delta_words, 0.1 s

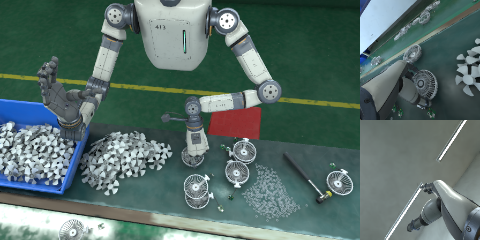R -266 466 400, 77 -64 2, -64 -76 10, 96, tips 15 -13 123, 21 106 124, 3 106 125, -13 107 122, -28 105 102. L 3 967 411, -1 100 1, -13 -1 99, 57, tips 15 3 125, 15 -93 125, 6 -45 64, -10 -42 57, -22 -42 52. Camera 1006, -4 86 51, 100 5 0

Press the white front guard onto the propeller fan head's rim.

R right 0t500499500i500501500m500500500r500499500l500500500 L right 0 tipaway 0 close 3t500500500i500500500m500500500r500500500l500500500
